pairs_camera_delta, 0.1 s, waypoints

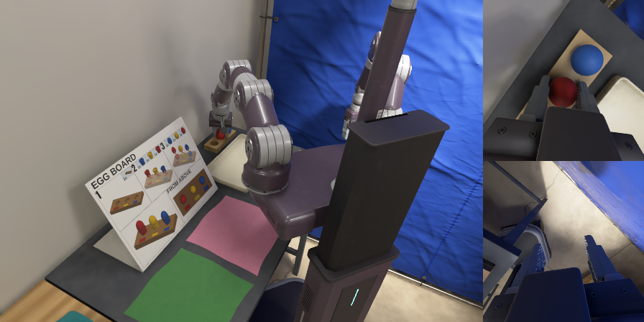R 486 -118 1545, -6 81 59, 91 -20 36, 62. L -92 -121 1546, -5 55 83, 100 5 3, 41. Base. Camera 864, 5 -80 -59

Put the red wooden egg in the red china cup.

R: position x=+0 y=+0 z=+0 rotation rx=+0.4 ry=+0.5 rz=+0.2 | L: position x=+0 y=-5 z=-4 rotation rx=+0.1 ry=-0.6 rz=-0.5 grip=-6 | base forward=+1 left=+0 turn_left=-0.1
